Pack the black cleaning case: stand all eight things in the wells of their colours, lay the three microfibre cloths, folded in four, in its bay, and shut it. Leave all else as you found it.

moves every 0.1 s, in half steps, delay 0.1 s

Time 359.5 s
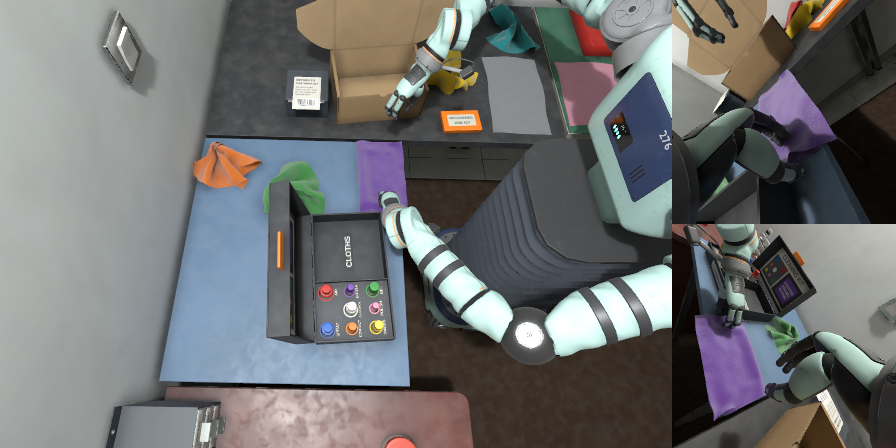C567 R541679395493600495418492443026t513520604i517559605m503558605e609631468 L535716344499600507518508402037t512485604i518436605m503435605e580656262

hold
L501504499
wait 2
L503504500500500500500t500496500i500505500m500505500
L501504501
L502504504m500505500
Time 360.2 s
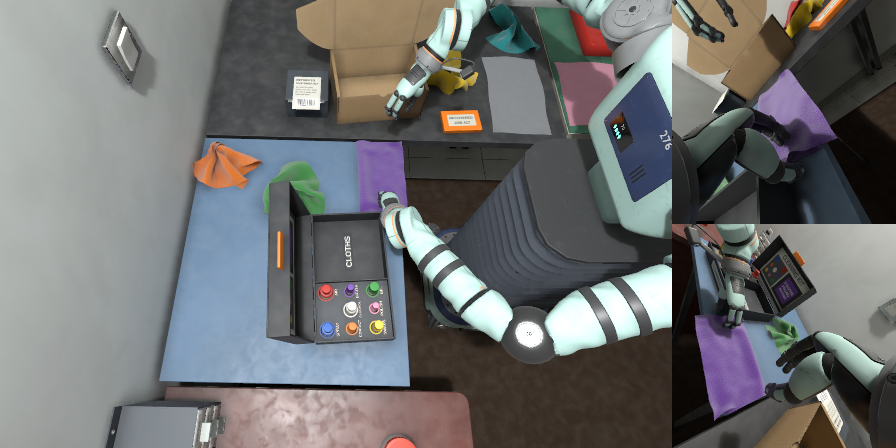C567 R541679395493600495418492443026t513520604i517559605m503558605e609631468 L534716344499600507518507402037t513485604i518436605m503436605e580656262

Lt500496500i500505500m500506500
L503504503t500496500i500504500m500506500
L502504504i500504500m500506500
L502504504t500495500i500505500m500506500
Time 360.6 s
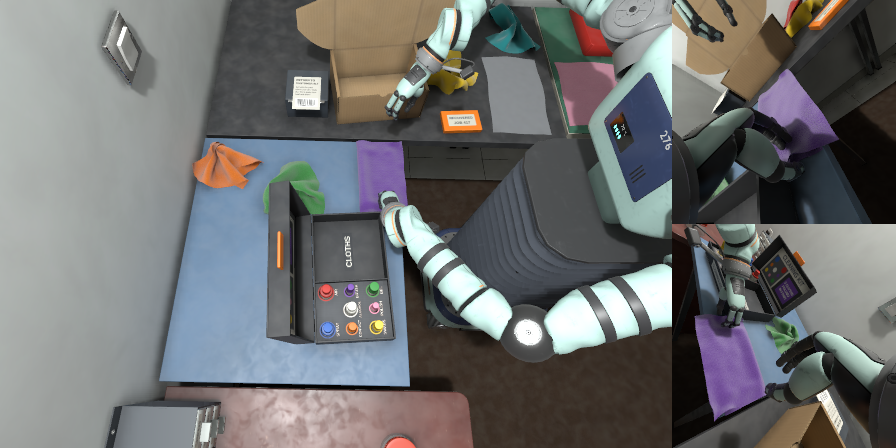C567 R541679395493600495418492443026t513520604i517559605m503558605e609631468 L534716345499600507518507402028t512484604i518443605m503443606e580656263

L502504504t500495500m500506500
Lt500494500i500505500m500506500
L500504503t500494500i500505500m500506500
L502504504t500494500i500505500m500506500
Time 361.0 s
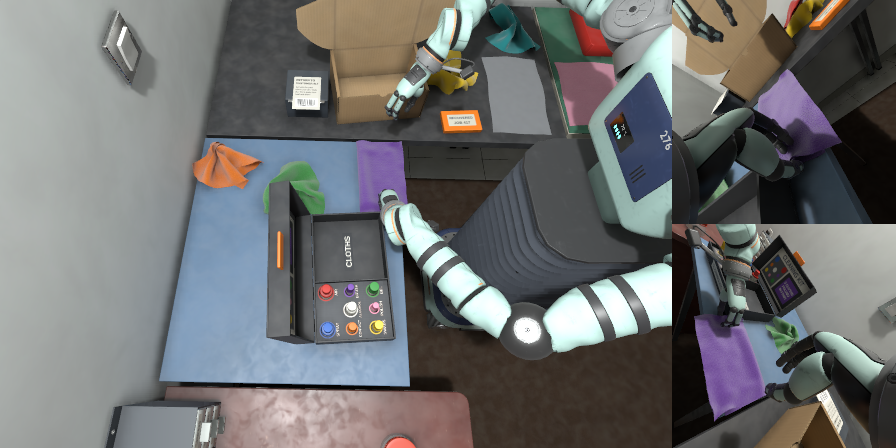C567 R541679395493600495418492443026t513520604i517559605m503558605e609631468 L534716346499600507518507402020t512481605i518448605m503450606e580656264

L502504504t500493500i500505500m500506500
Lt501493500i500505500m500506500
Lt501493499i500505500m500507499
Lt501492499i500506499
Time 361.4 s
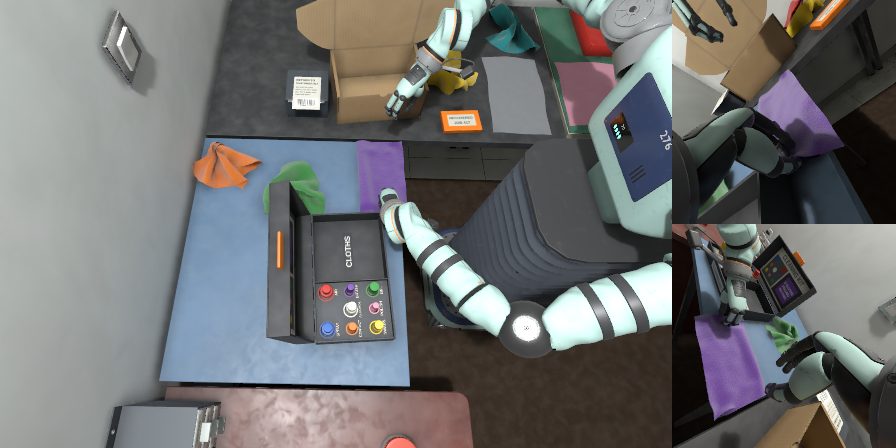C567 R541679395493600495418492443026t513520604i517559605m503558605e609631468 L534716347499600507517507402009t512476605i518453606m503456606e579656264

Lt500492499i500506499
Li500505499
Lt500493499
Lt501493498i499502499m501504499
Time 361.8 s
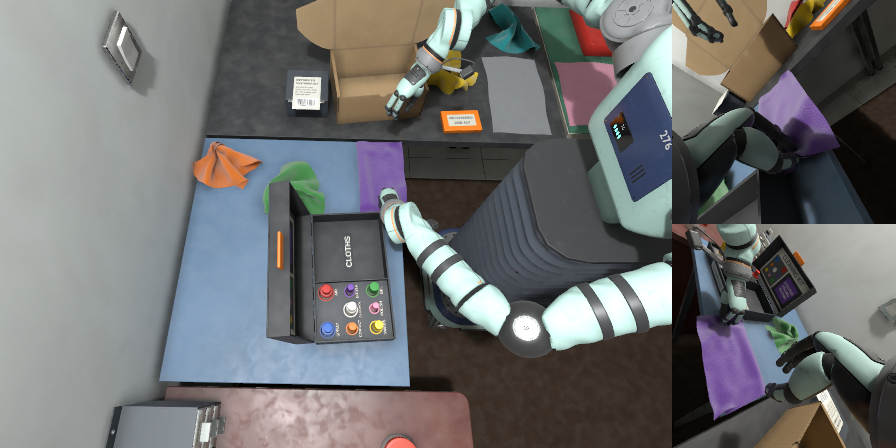C567 R541679395493600495418492443026t513520604i517559605m503558605e609631468 L534716347499600507517507402000t512472605i518459605m503460606e580657264

Lt502483494i498509496m501507497
Lt503474489i498514493m502510495
Lt503473488i498516492m502510494
L501502499
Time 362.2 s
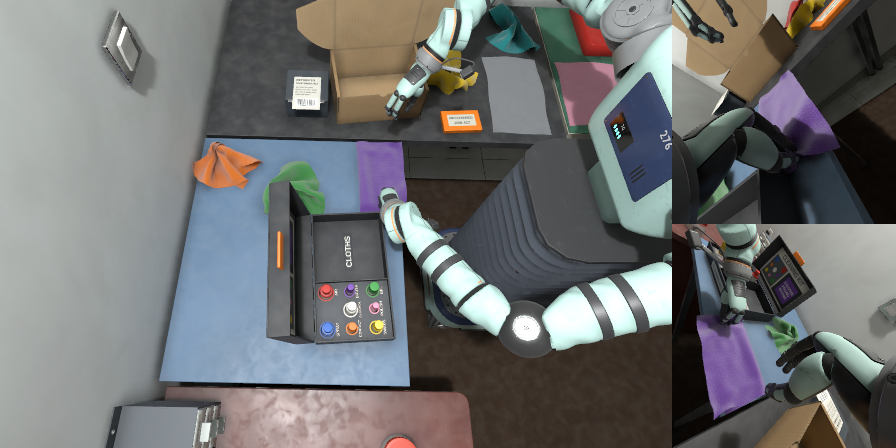C567 R541679396493600495418492443026t513520604i517559605m503558605e609631468 L534716347499600507517507402000t512470605i517459605m502461606e580657264

L501500499e494490500
L501498499
L501494499
L503490500
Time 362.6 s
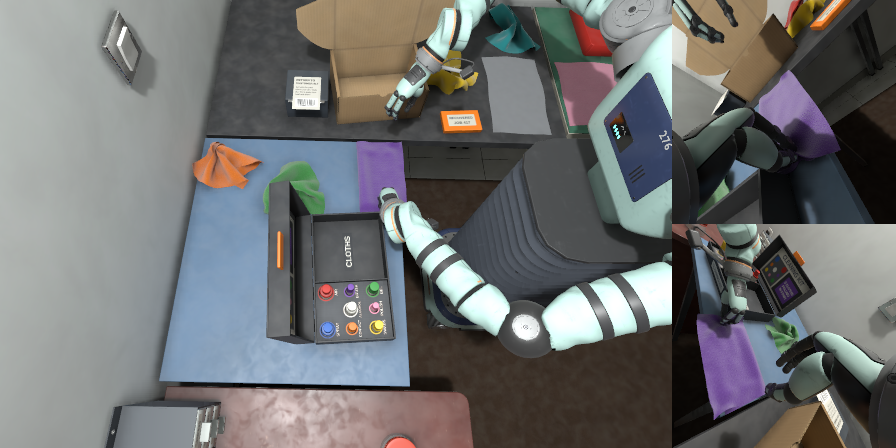C567 R541679395493600495418492443026t513520604i517559605m503558605e609631468 L534715347499600507518507402000t512468604i518459605m503463605e579655264

L503488500
L501486501
L500482503
L502476504
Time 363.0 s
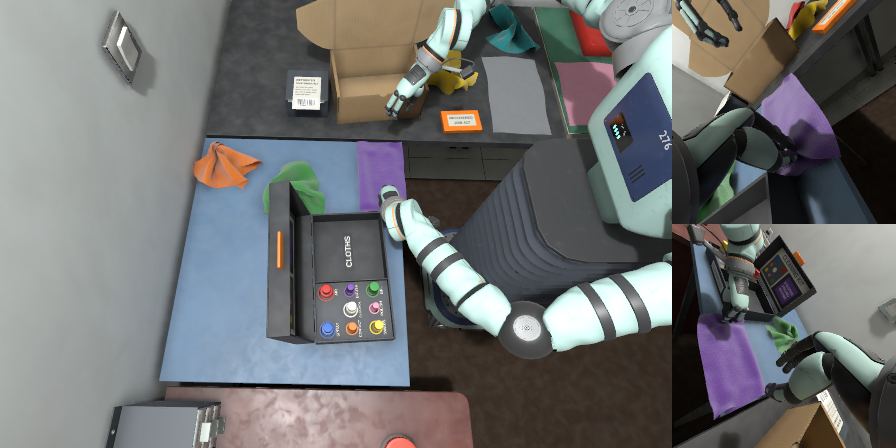C567 R541679395493600495418492443026t513520604i517559605m503558605e609631468 L534712348499600507518507402000t512468604i518459605m503463605e578654264

L502472507
L502470507
L502466507
L502466507
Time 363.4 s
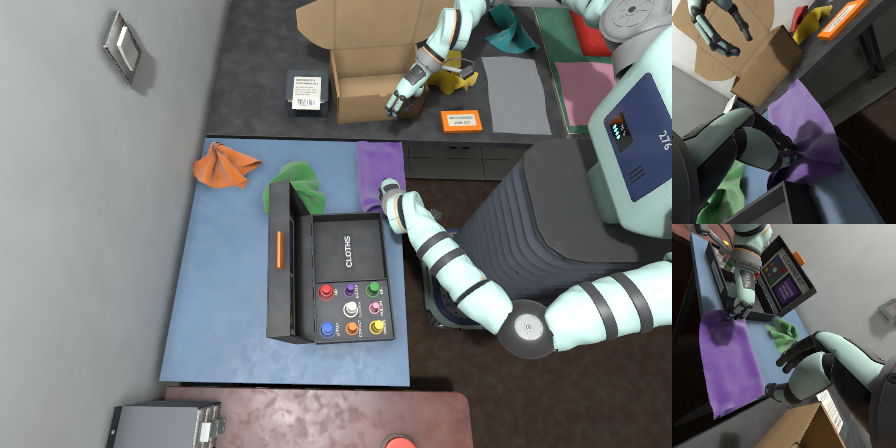C567 R541679395493600495418492443026t513520604i517559605m503558605e609631468 L534706349499600507518507402000t512468604i518459605m503463605e577650264

L499466507
L499466507
L502466507
L502468507
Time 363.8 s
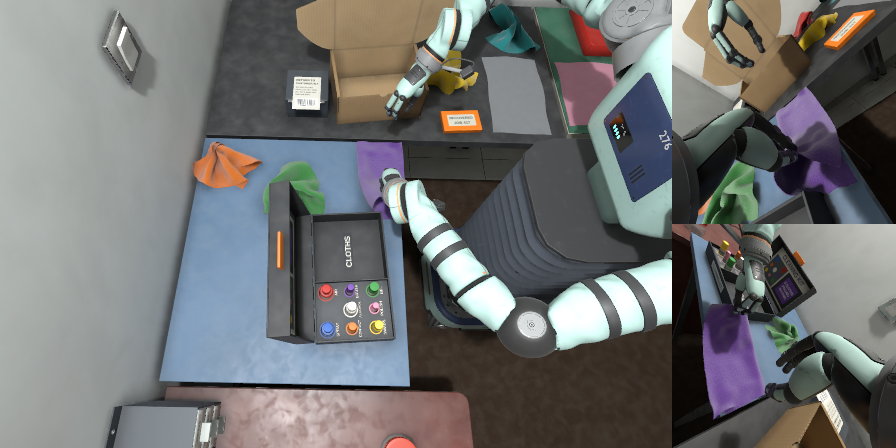C567 R541679395493600495418492443026t513520604i517559605m503558605e609631468 L533698351499600507518507402000t512468604i518459605m503463605e575646264

L500472506
L502480504
L501488501
L503494500
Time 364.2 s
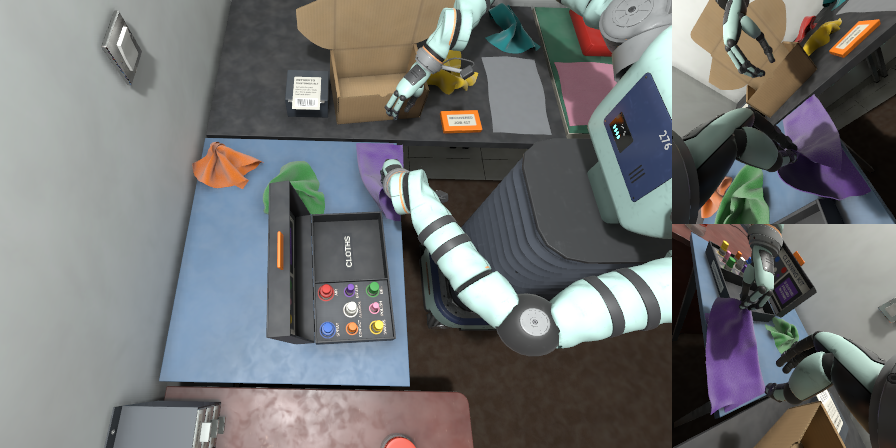C567 R541679395493600495418492443026t513520604i517559605m503558605e609631468 L533692353499600507518507402000t512468604i518459605m503463605e573642264

hold
hold
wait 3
L503504497
L501508496
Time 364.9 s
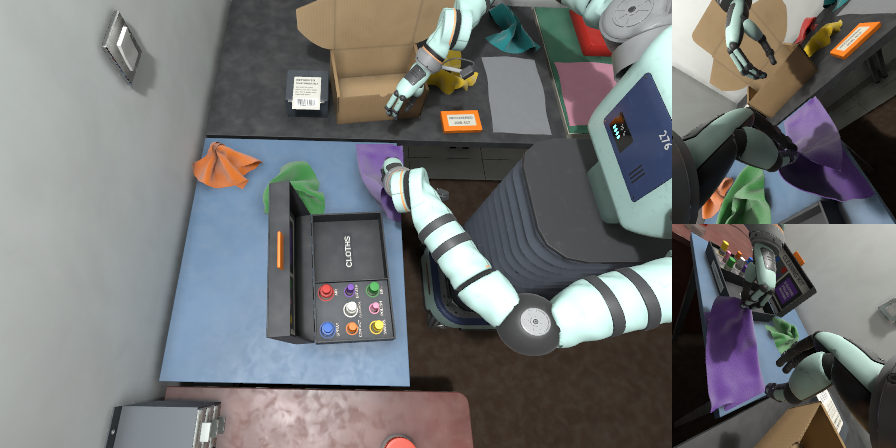C567 R541679395493600495418492443026t513520604i517559605m503558605e609631468 L533691353499600507518507402000t512468604i518459605m503463605e573642264

L501516493
L503524491497500500500
L503530489
L504534487
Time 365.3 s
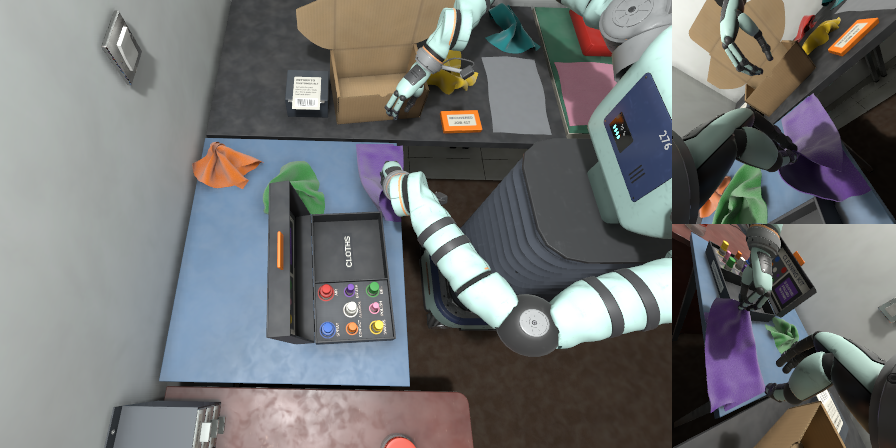C567 R541679395493600495418492443026t513520604i517559605m503558605e609631468 L533694352499600507518507402000t512468604i518459605m503463605e574644264

L504534487
L504534487497500500500
L503532489
L503530489
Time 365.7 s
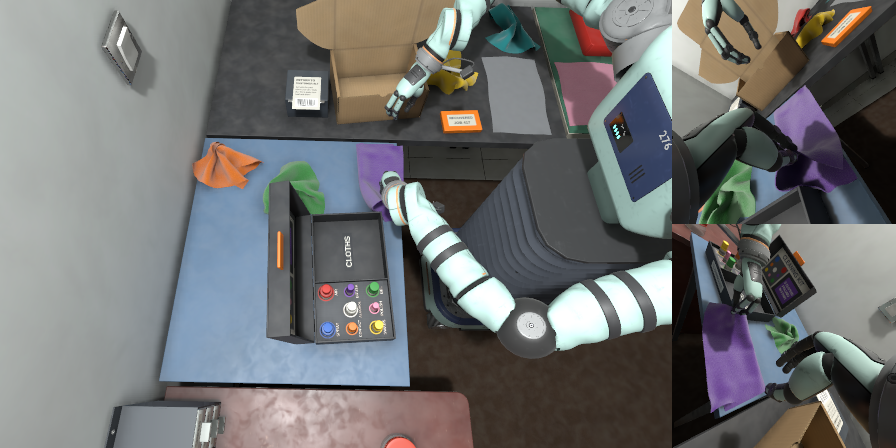C567 R541679395493600495418492443026t513520604i517559605m503558605e609631468 L533702349499600505517505402000t512467604i518459605m503463605e575648264

L504528490
L504526493
L503526494
L503524494
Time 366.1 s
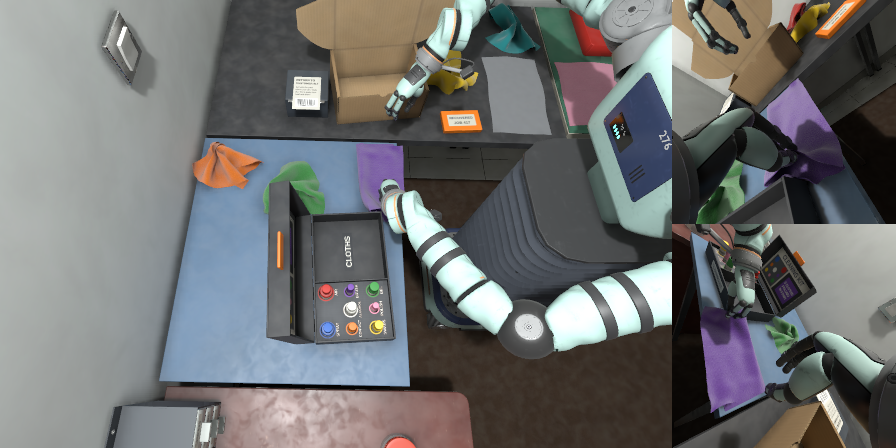C567 R541679395493600495418492443026t513520604i517559605m503558605e609631468 L534708348499600505518505402000t512467604i518459605m503463605e577651264

L501520496
L503518497
L503512497
L503506497
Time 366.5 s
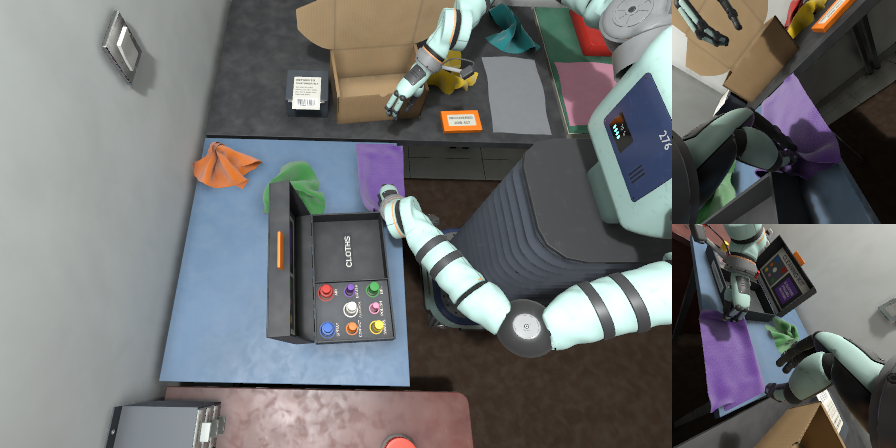C567 R541679395493600495418492443026t513520604i517559605m503558605e609631468 L534712347499600505517505402000t512467604i518459605m503463605e578654264

L501504499
hold
hold
hold
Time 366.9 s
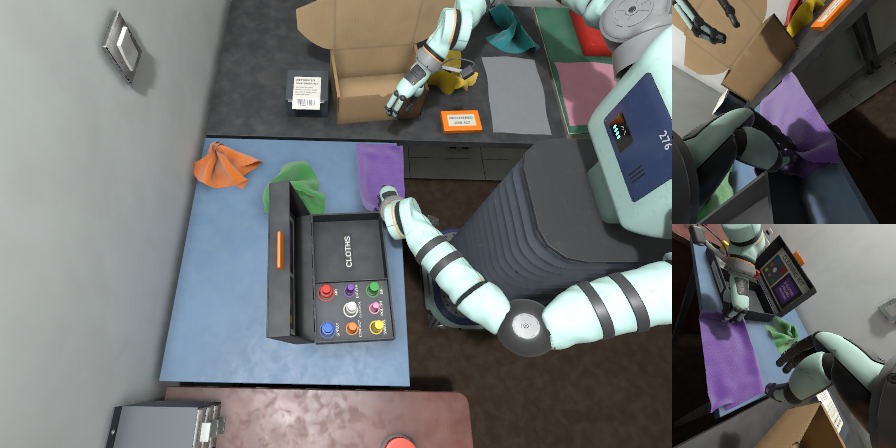C567 R541679395493600495418492443026t513520604i517559605m503558605e609631468 L534713347499600505518505402000t512467604i518460605m503463605e578654265

Lt504477490m502507496
Lt503487495i499505498m501499499
Lt501508500i500485502m500480502
Lt501523501i500476501m500469502
Lt501527500i500472500m500471499
Lt500521500m501483498
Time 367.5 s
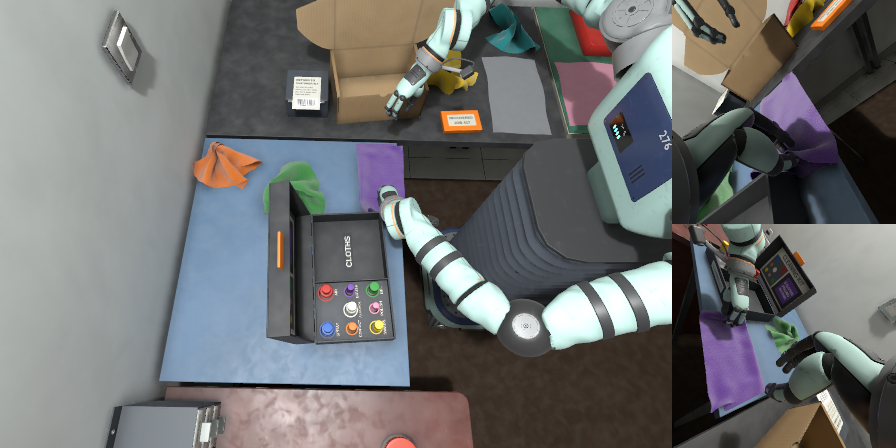C567 R541679395493600495418492443026t513520604i517559605m503558605e609631468 L534713347499600505518505402023t512478605i518444607m502441607e578654265

Lt500509499m501493498
Li500497499
hold
hold
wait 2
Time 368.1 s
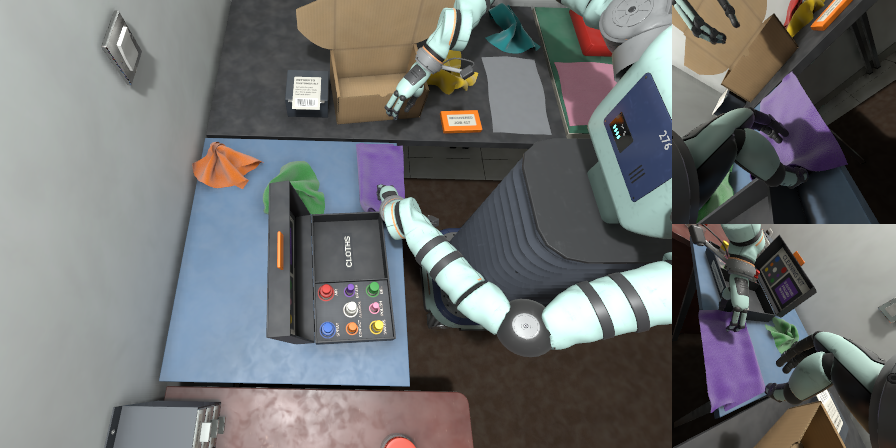C567 R541679395493600495418492443026t513520604i517559605m503558605e609631468 L534713347499600505518505402050t512492604i518430605m503430605e578654265

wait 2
L503502497
L503504497
L501506499
L501506499
L503508500
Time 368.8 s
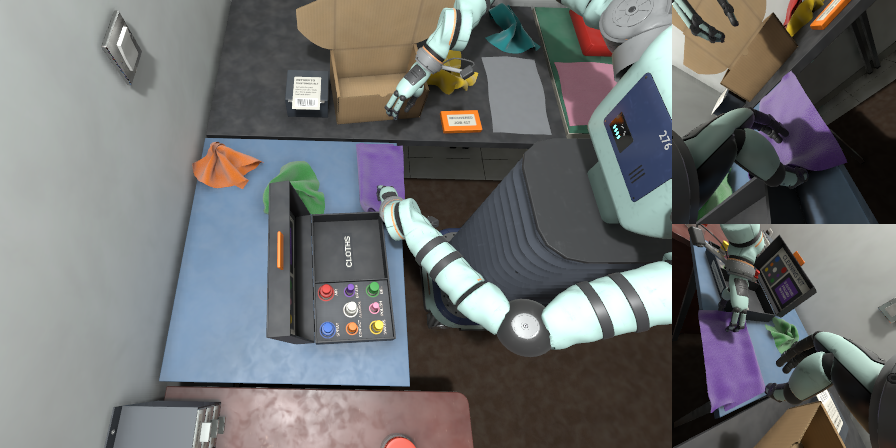C567 R541679395493600495418492443026t513520604i517559605m503558605e609631468 L534714347499600505518505402050t512492604i518430605m503430605e578655265

L503510500
L501508499
L501508499
hold
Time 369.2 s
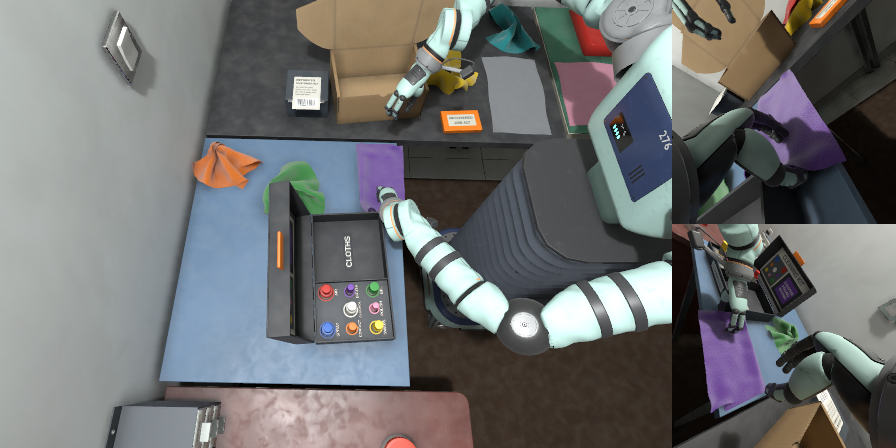C567 R541679395493600495418492443026t513520604i517559605m503558605e609631468 L534716347499600505517505402050t512492604i518430605m503430605e579655265

L504504498
Lt500500501
Lt501500501
L501504499
hold
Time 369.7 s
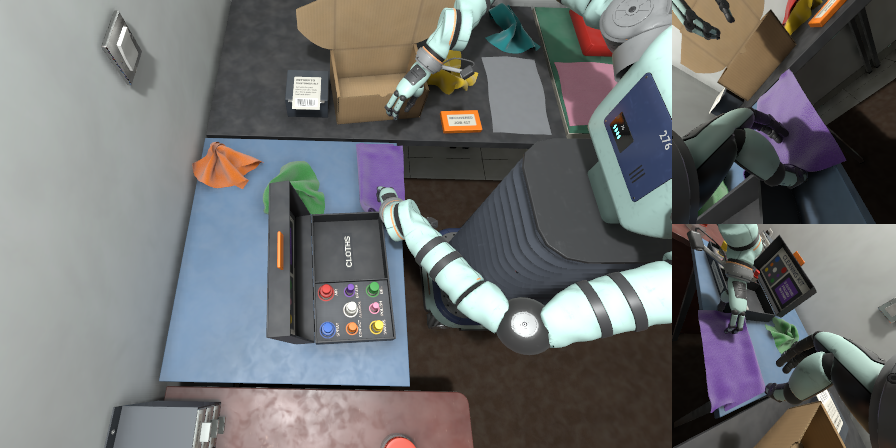C567 R541679395493600495418492443026t513520604i517559605m503558605e609631468 L534716347499600504517504402050t512492605i518430605m503430605e579656266

Lt501497500i500503500m500503500
L503506500t501496500i500505500m500505500
L501506501i500505500
L502506504i500505500m500505500
L502506507i500505500m500505500
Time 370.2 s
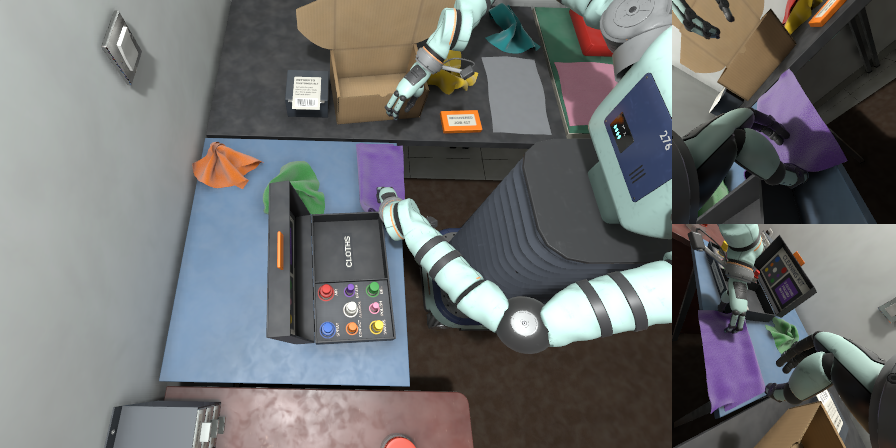C567 R541679395493600495418492443026t513520604i517559605m503558605e609631468 L534716347499600504518504402046t512492605i518434605m503434605e578655266

Li500505500m500505500
L502506504t501500500i500505500m500505500
L500506506i500504500m500505500
L500504506t500499500i500504500m500505500
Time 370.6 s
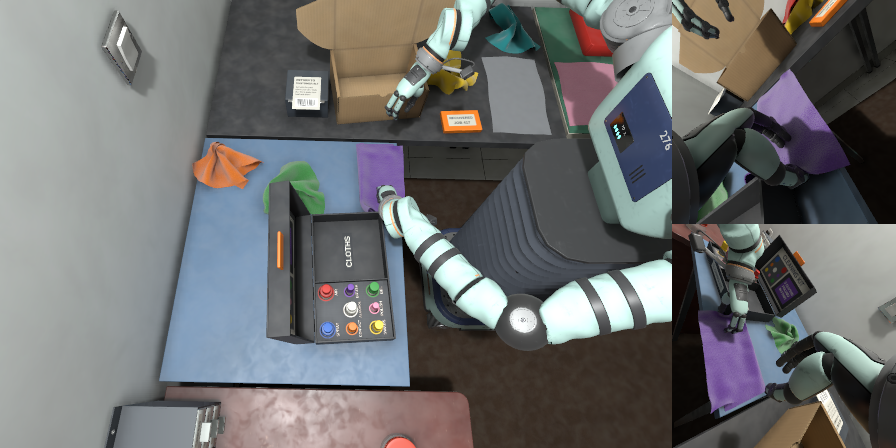C567 R541679395493600495418492443026t513520604i517559605m503558605e609631468 L533716349499600504517504402042t512494605i518440605m503440605e578656267

L502504504t500498500i500504500m500505500
L502504504t500498500i500504500m500505500
L502504507i500504500m500505500
Li500504500m500505500
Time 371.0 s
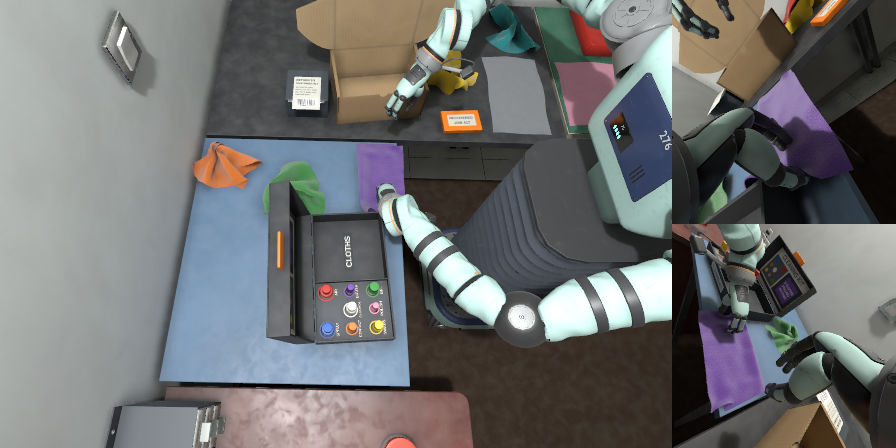C567 R541679395493600495418492443026t513520604i517559605m503558605e609631468 L533716350499600504517504402038t513496604i518445605m503445605e578656268

L502504504i500504500m500505500
L502504504i500504500m500505500
L502504504i500504500m500505500
L502504504i500504500m500505500
